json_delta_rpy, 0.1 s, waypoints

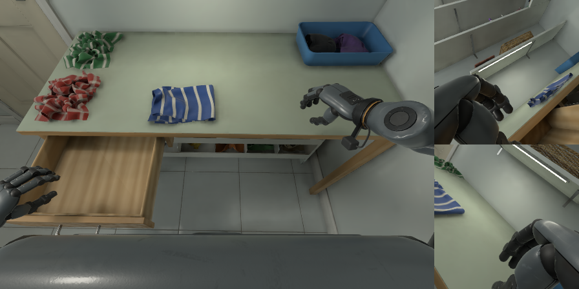R 469 -260 938, 32 14 -94, 86 36 35, 29, tips 17 24 123, 26 70 125, 6 70 125, -15 69 121. L 279 444 860, 65 -37 -66, -58 32 -75, 42, tips 17 -18 124, 26 -76 125, 6 -76 125, -15 -76 121. Base. Head 0 60. Camera 116 0 1370, 50 0 -87, 0 -100 0

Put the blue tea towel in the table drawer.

{"right": {"position": {"x": 1.0, "y": -0.2, "z": -0.3}, "rotation": {"roll": 0.0, "pitch": -0.3, "yaw": 0.1}, "thumb": {"thumb_x": -0.2, "thumb_y": -0.6, "thumb_z": 0.0}, "index": {"index_x": -0.3, "index_y": 0.0, "index_z": 0.0}, "middle": {"middle_x": 0.0, "middle_y": 0.4, "middle_z": 0.0}, "ring": {"ring_x": 0.3, "ring_y": 0.1, "ring_z": 0.0}}, "left": {"position": {"x": 91.7, "y": -31.9, "z": 19.9}, "rotation": {"roll": 3.6, "pitch": 5.8, "yaw": -5.3}, "thumb": {"thumb_x": 0.1, "thumb_y": 0.2, "thumb_z": 0.0}, "index": {"index_x": 0.3, "index_y": 0.0, "index_z": 0.0}, "middle": {"middle_x": 0.0, "middle_y": -0.1, "middle_z": 0.0}, "ring": {"ring_x": 0.1, "ring_y": 0.7, "ring_z": 0.0}}, "base": {"forward": -0.8, "left": 0.0, "turn_left": 0.0}, "head": {"pan": -0.2, "tilt": 0.0}}
